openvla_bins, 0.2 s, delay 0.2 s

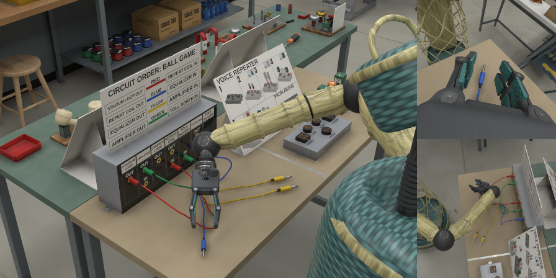R -11 235 1560, -2 93 -37, -100 -1 1, 50. Camera 1139, 0 -84 -55

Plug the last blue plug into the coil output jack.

127 140 133 128 128 128 82
